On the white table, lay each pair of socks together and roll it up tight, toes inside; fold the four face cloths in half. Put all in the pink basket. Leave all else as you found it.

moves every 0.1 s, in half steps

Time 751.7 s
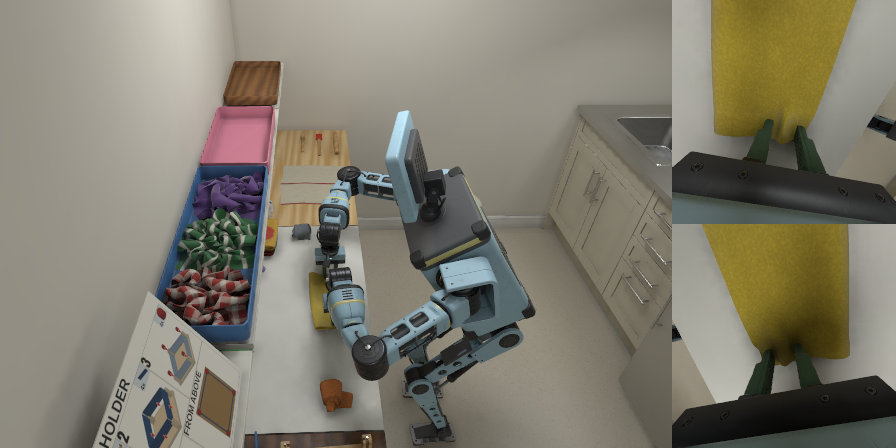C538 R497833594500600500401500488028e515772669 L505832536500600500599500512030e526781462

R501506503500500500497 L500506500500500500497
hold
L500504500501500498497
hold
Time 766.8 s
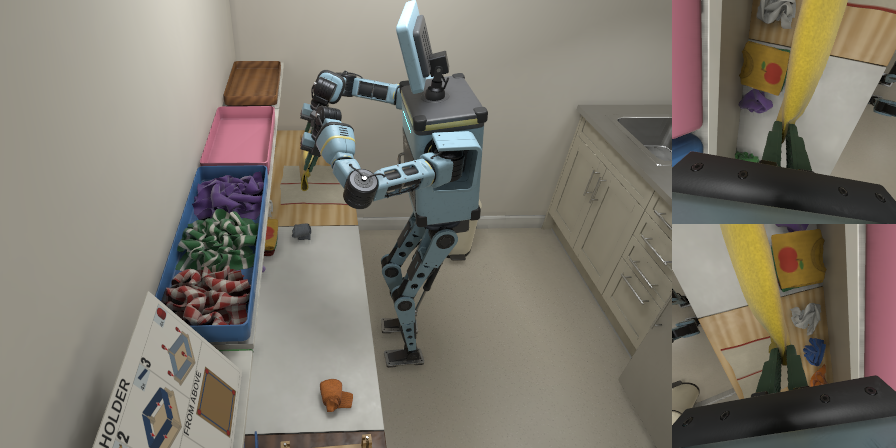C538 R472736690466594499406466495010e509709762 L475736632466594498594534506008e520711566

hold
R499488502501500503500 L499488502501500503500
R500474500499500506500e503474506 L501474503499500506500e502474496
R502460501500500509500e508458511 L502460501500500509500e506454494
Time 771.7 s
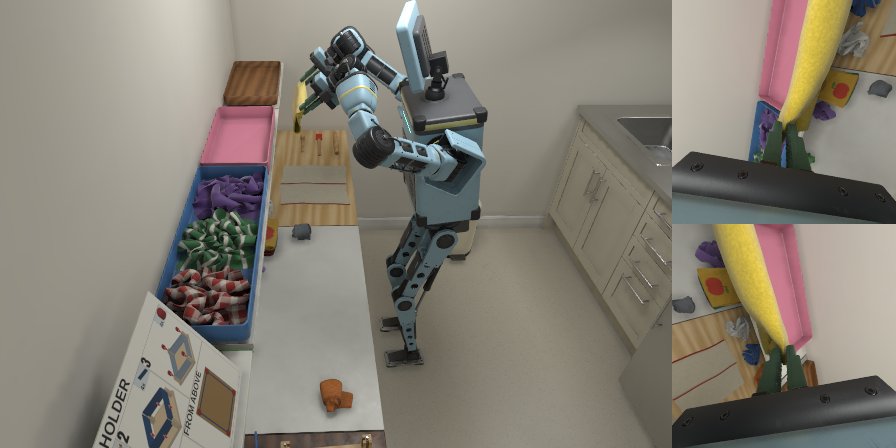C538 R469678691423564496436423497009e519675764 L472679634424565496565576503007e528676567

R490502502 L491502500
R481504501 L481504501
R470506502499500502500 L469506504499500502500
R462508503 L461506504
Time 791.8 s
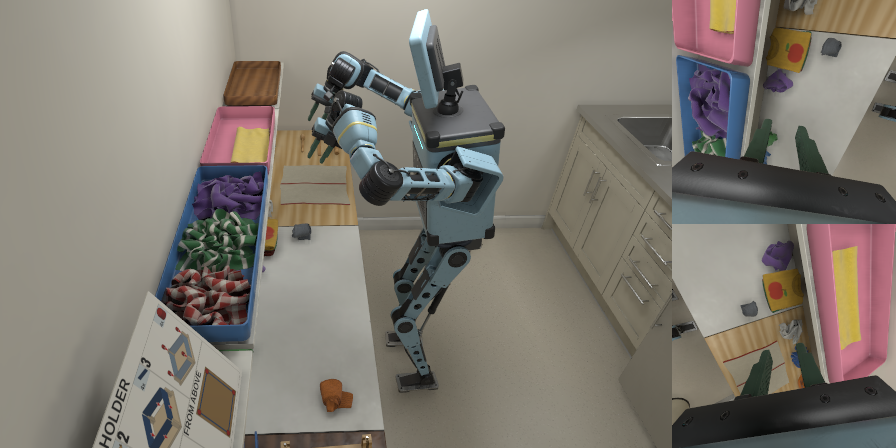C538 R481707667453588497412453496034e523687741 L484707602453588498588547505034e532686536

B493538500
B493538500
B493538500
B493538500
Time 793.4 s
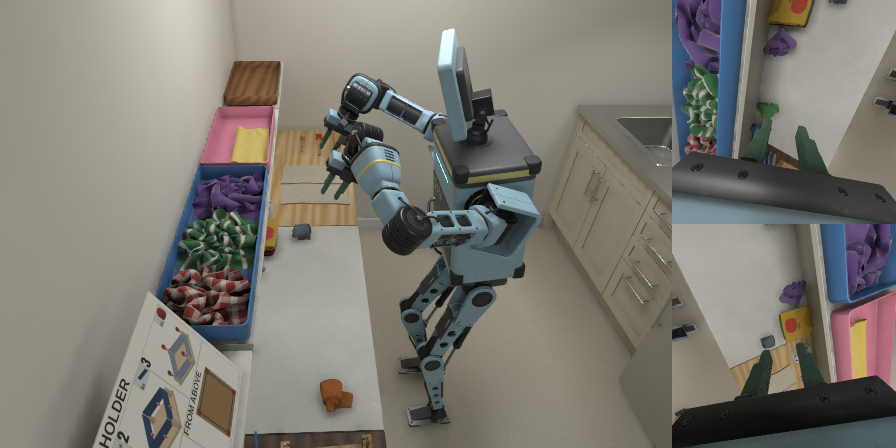C538 R492707618453588498412453496034e535687690 L495707553453588498588547505034e544686486

hold
hold
hold
hold
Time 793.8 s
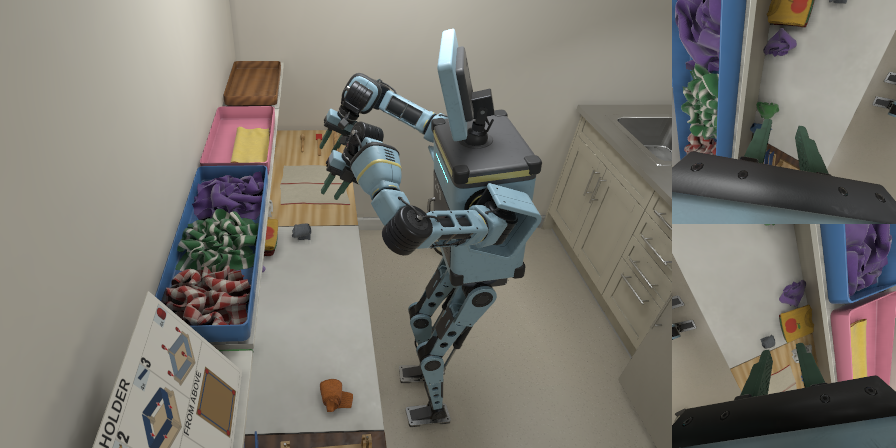C538 R492707618453588497412453496034e536687690 L495707553453588498588547505034e544686485

hold
hold
R498506499 L498506499
R496518500501500498500e483528498 L496518500499500497500e484528500
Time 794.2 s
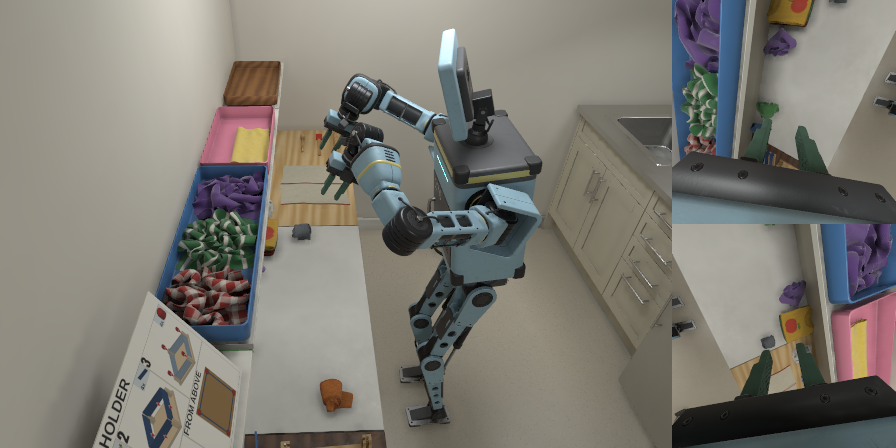C538 R492708618453588498412453496034e535688690 L495708553453588498588547505034e544686485

R495534502500500496500e469550495 L495534502e469550504
R493546501e461566497 L493546501500500496500e459566501
R496542500500500500500e462566495 L497542501e461568502
R502548501e464570495 L502548501e463572501
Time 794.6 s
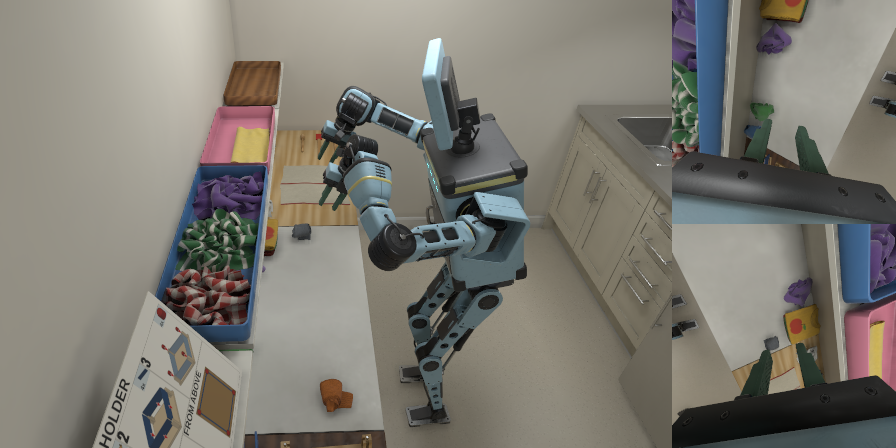C538 R491719618455589497411455496034e528701689 L494719553456590498590544505034e536700485

R504546500e469568495 L504548500e468568501
R503546499e472564494 L503544499e471564503
R501540498e474556493 L500538500e475556505
R500538500e479552493 L500538500e479552505
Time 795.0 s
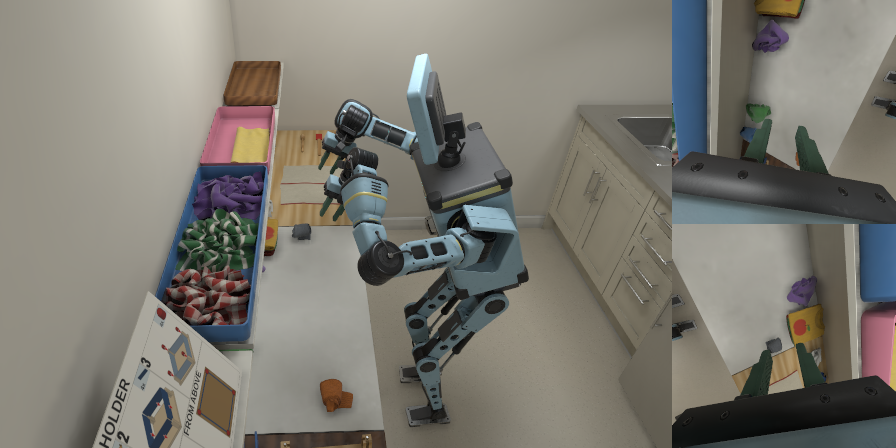C538 R491729618455589497411455496034e522715688 L494729553455590498589545505034e530714486

R502534501e482544495 L502534501e483544502
R502534501e486540497 L502534501499500502500e486540501
R503538499e488542498 L502540501e488542498
R500538500501500503500e491538500 L502538501e489538499
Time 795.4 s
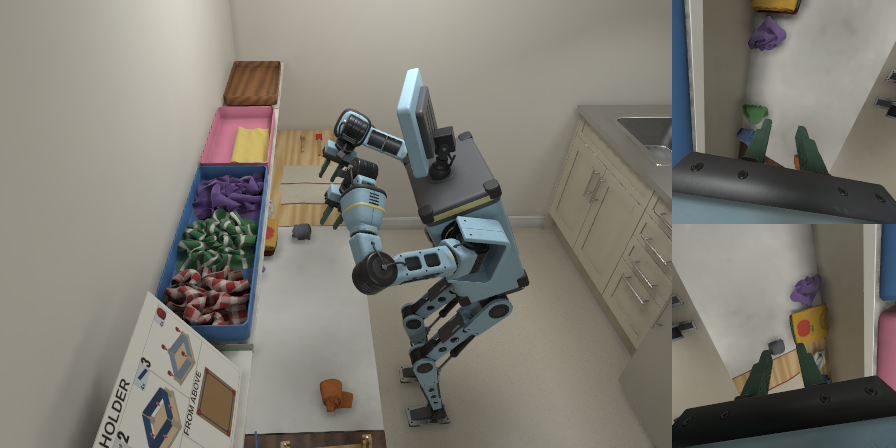C538 R492737618455589497411455496034e518725687 L495737553455589498589545505034e527724486

R500538500e492536502 L501538498e492538498
R502542501e494538503 L501540498e493540496
R502534501e495532502 L502534501e495534497
R500534500e495532502 L502534501501500503500e496532498
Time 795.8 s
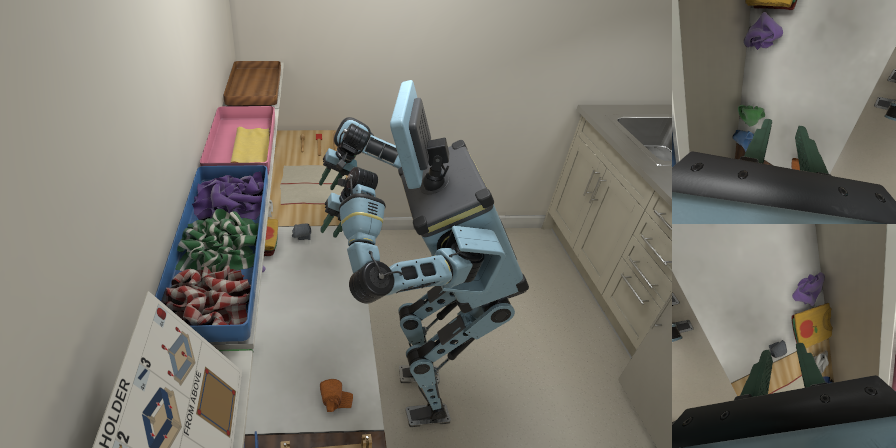C538 R492745618454589498411454496034e517733688 L495745553454589498589546505034e525731486

R500538500e495538502 L500538500e495538497
R503540499e495538502 L501540498e496536500
R503540499499500502500e495538502 L500542500e496536498
R500538500e495538502 L500538500e496536500
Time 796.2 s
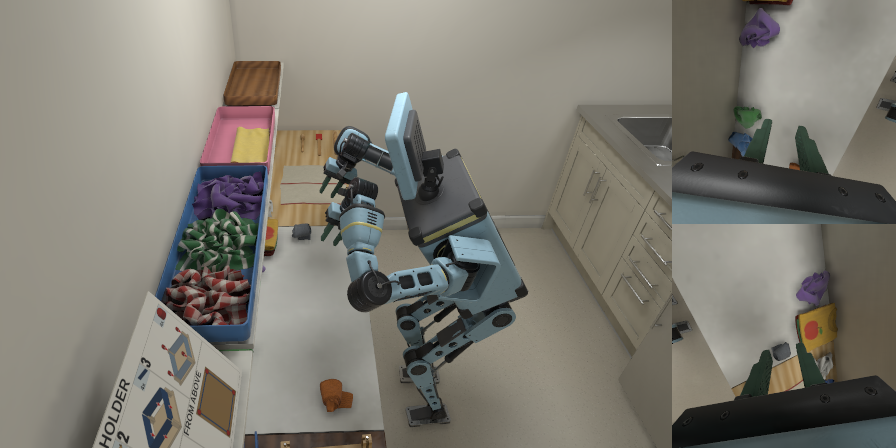C538 R492754618453588497412453496034e516741688 L495754553454589498588546505034e524739485

R500530500e494534499 L502530501e495534502
R500520500e495524497 L502520501e496524503
R500510500 L501510498499500502500e497514501
L501502498e500502500
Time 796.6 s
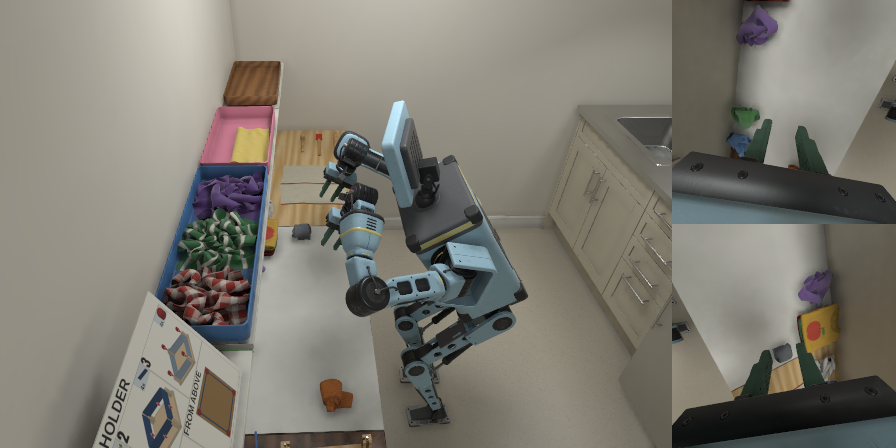C538 R492757618453588497412453496034e515746688 L496757552453588498588547505034e523745485

hold
hold
R500502500
hold
R496510500e503498506 L495512502e503500495
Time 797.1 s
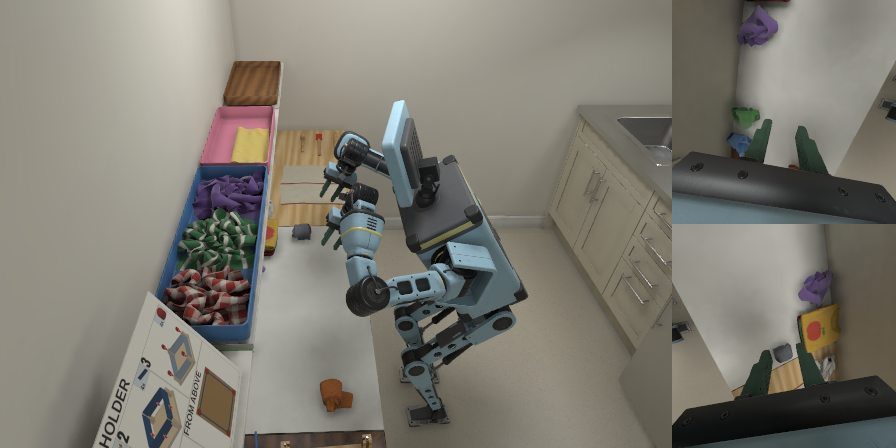C538 R492757618453588497412453496034e515746688 L496757553453588498588547505034e523745485

R487524500501500503500e509496514 L486528501e508498486
R476540498e512494520 L477544501e513494480
R467554498e515494522 L470558502501500503500e512498477
R465558497499500502500e512496520 L465564502e512500482
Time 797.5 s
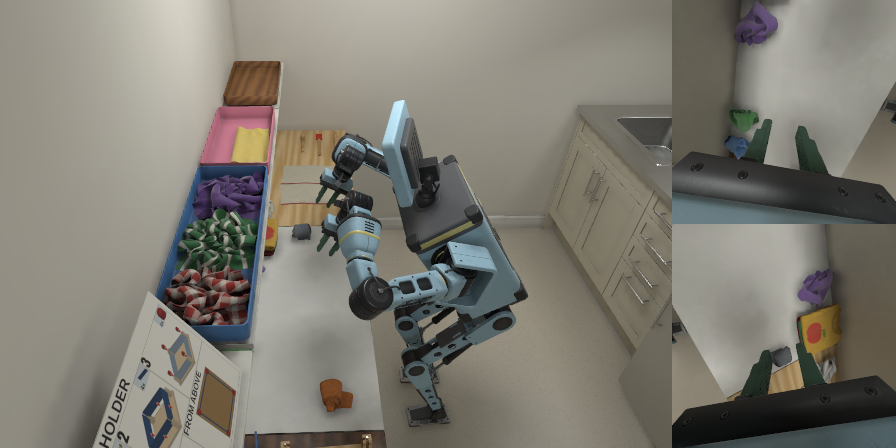C538 R488765617452588498412452496034e517745691 L491766553452588498588548505034e526744482

R464560499e506512514 L463566501e504512488
R462558498501500503500e497524505 L465564502501502503500
R461558497500500504500 L464564503
R458556493500500504500 L460562508500500504500
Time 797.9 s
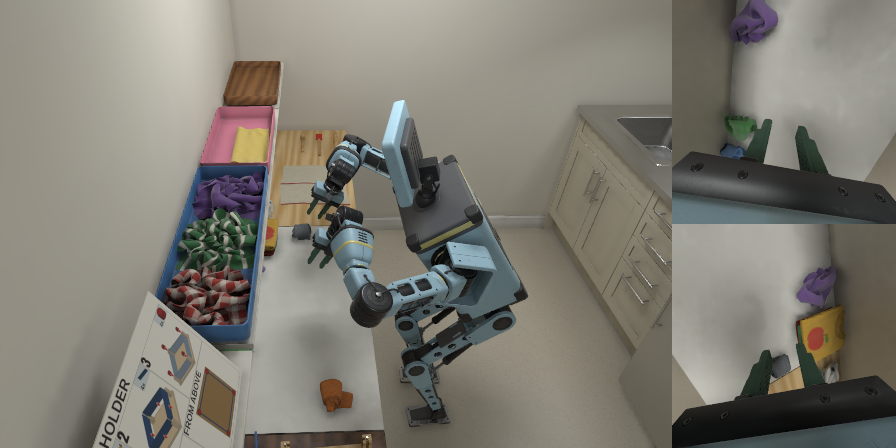C538 R480778617450587498413450496034e517749693 L483780553451587498587549504034e525749480

R455552494501500507500 L457558513499500506500
R452548492500500509500 L455554517500500509500
R449544489499500511500 L454550518501500512500
R448544488499500511500 L452550522501500512500
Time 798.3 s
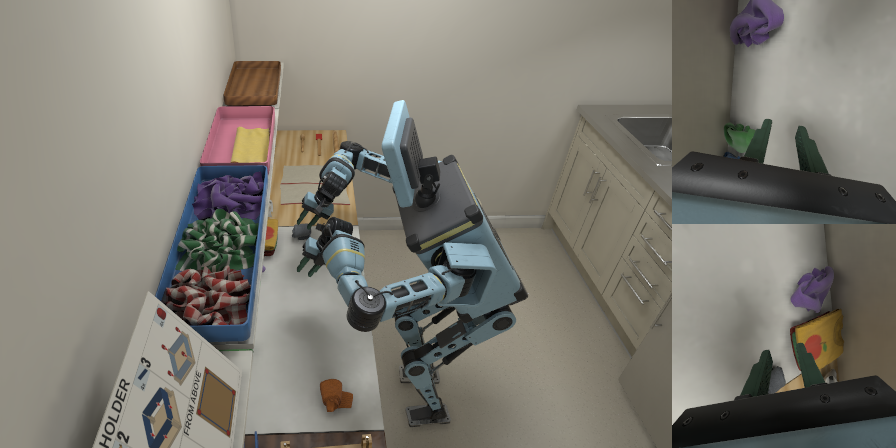C538 R469789615445584498416445496034e515756691 L473792557446584497584554504034e522756484

R446542487500500513500 L449550523501500512500
R445542489500500513500 L448548524501502512500
R446542487499500511500 L448546524501502512500
R454536489500500509500 L457540520499500511500
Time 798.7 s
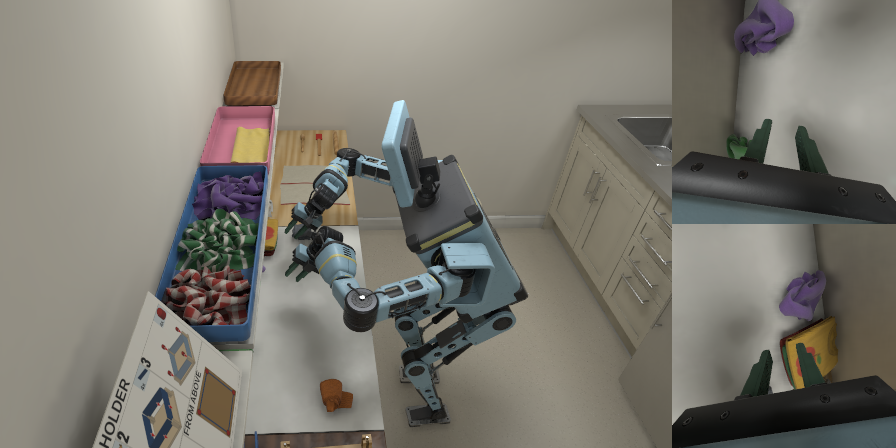C538 R457798612438579497421438496034e513762688 L461802561439579498579561504034e519763489

R468524492500500509500 L470528513500500509500
R482514495 L485516508
hold
L499500502
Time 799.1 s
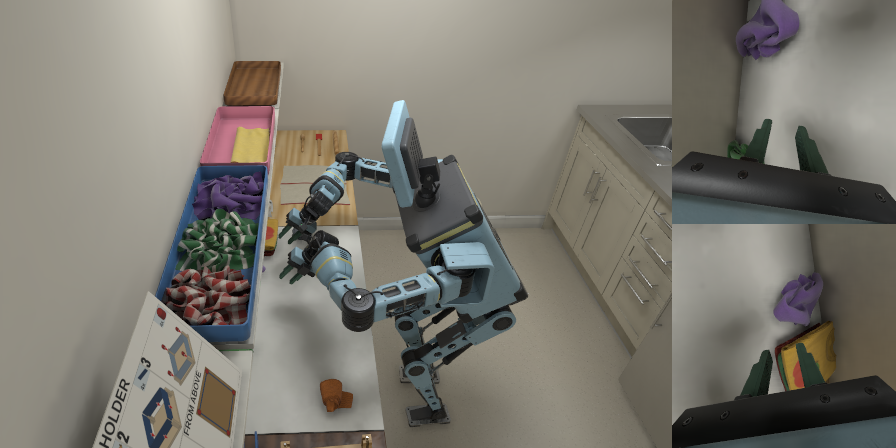C538 R453801611435576497424435496034e512765686 L457806563436577497577564504034e518765492

hold
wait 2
R495504497505494498500
R485508494511490497503
R478512490515486497500
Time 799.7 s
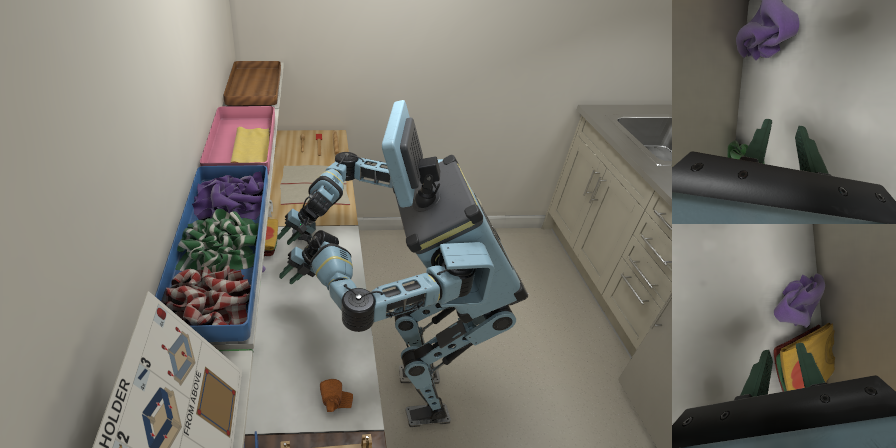C538 R451802610436577498423436491035e512764685 L457806563436577497577564504034e518765492

R475516487520482497500
R474518489522478496500
R473516488522478496500
R472516489522480496500
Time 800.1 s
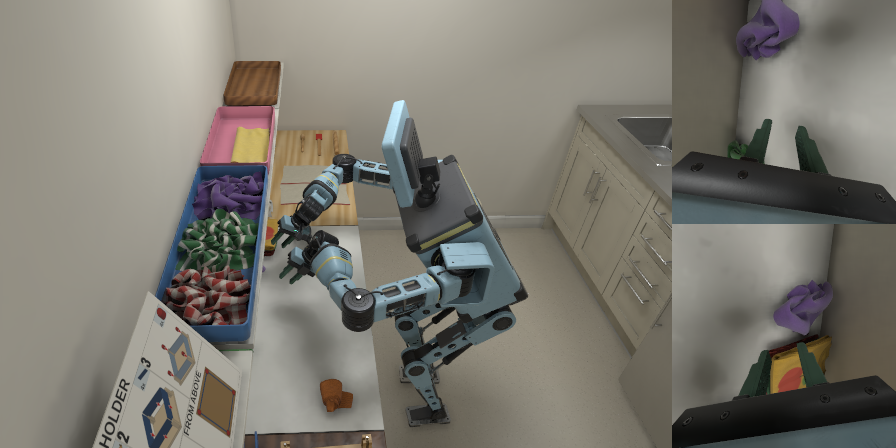C538 R446805608438579501424441472037e509763679 L457806563436577497577564504034e518765492

R473518488522480496500
R473516488521480495500
R473516488521480495500
R473516488522478496500
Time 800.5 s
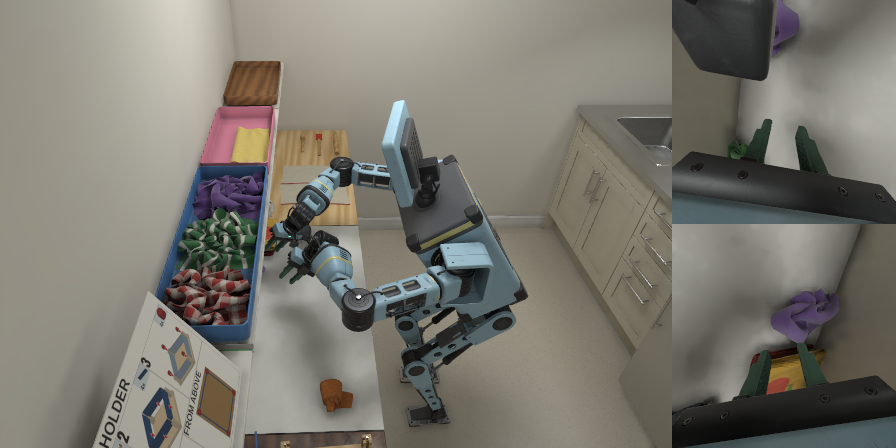C538 R439809605441580506429451450037e507763671 L457806563436577497577564504034e518765492

R473516488522478496503
R473516488522480496500
R472516489522480496500
R472516489522480498500
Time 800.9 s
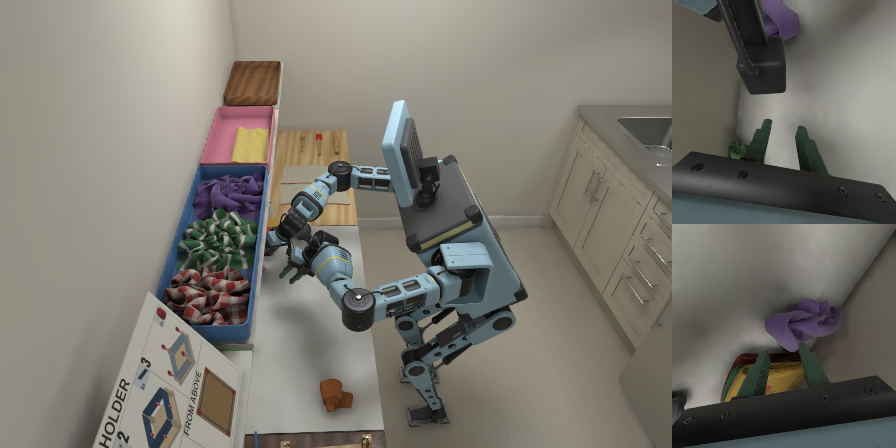C538 R433813602442581511437464431040e505763663 L457806563436577497577564504034e518765492

R473516488520480497500
R478514490517484498500
R485508494513488498500
hold
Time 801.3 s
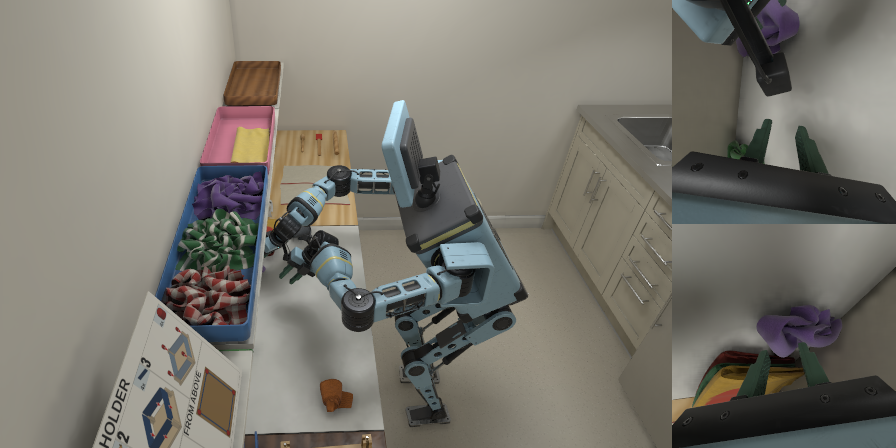C538 R428815600442580514445475420040e505763656 L457806563436577497577564504034e518765492

hold
R500500500
hold
R500502500
R496506503
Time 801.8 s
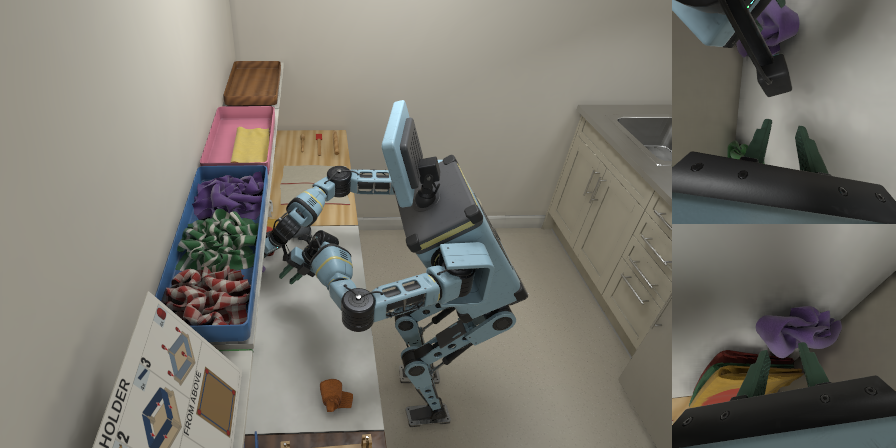C538 R428816600442580514446475420040e505763655 L457806563436577497577564504034e518765492

R493512505
R490518506
R487522507
R487524507
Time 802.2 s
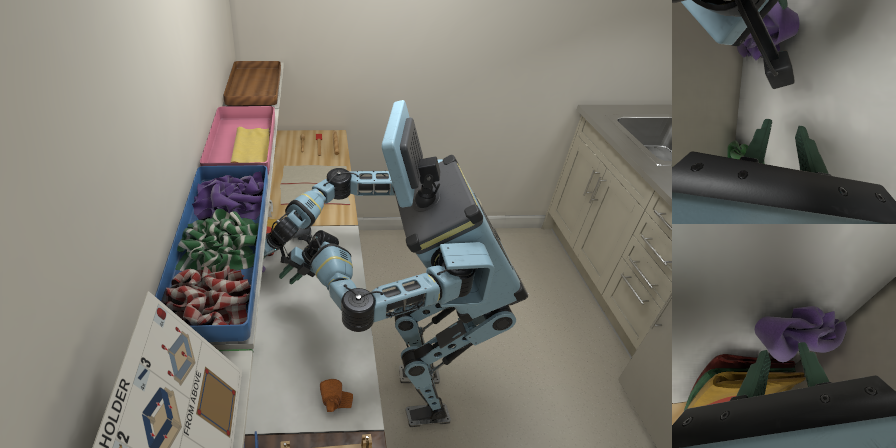C538 R426820601442580514446475420040e505766655 L457806563436577497577564504034e518765492

R486524509
R486524506499500502500
R486524506
R484524505
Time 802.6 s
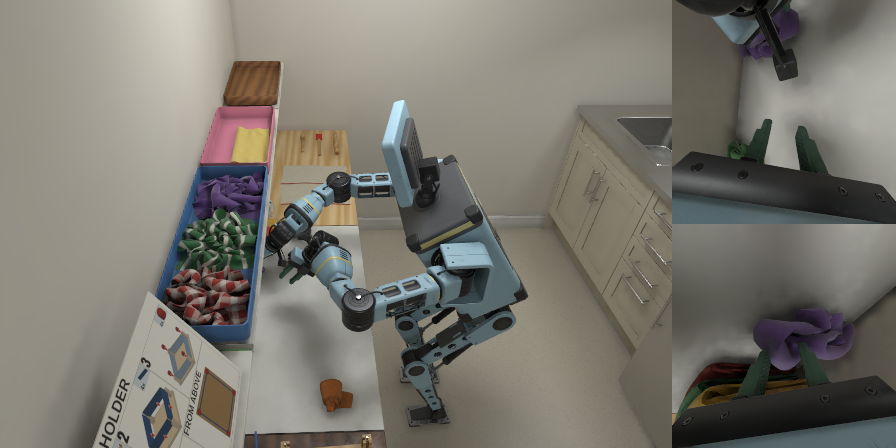C538 R422825603442580514446475420040e505769653 L457806563436577497577564504034e518765492

R484520505e501506489
R489518503
R492512502
hold
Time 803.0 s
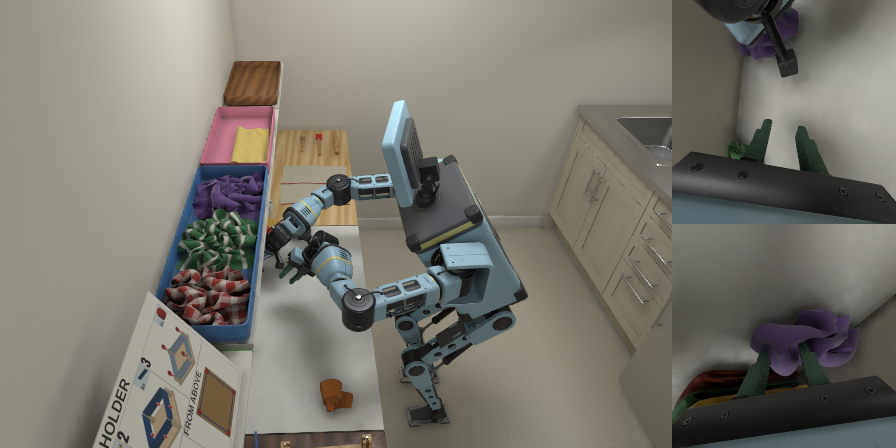C538 R420828603442580514446475420040e505771651 L457806563436577497577564504034e518765492

hold
R498500499
hold
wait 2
R500500500500500500496
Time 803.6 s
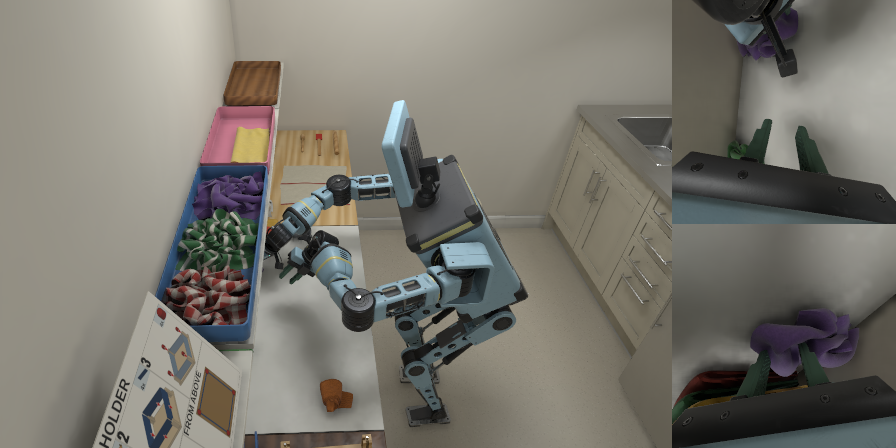C538 R420828603442580514446475420040e505771651 L457806563436577497577564504034e518765492

hold
R500500500500500500496
hold
R500500500500500500497
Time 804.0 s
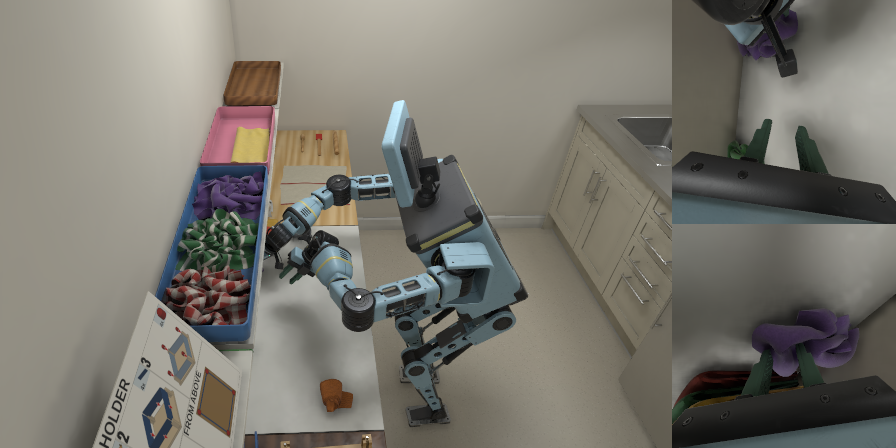C538 R420828603442580514446475420033e505771651 L457806563436577497577564504034e518765492

hold
hold
hold
R500500500500500500496
hold
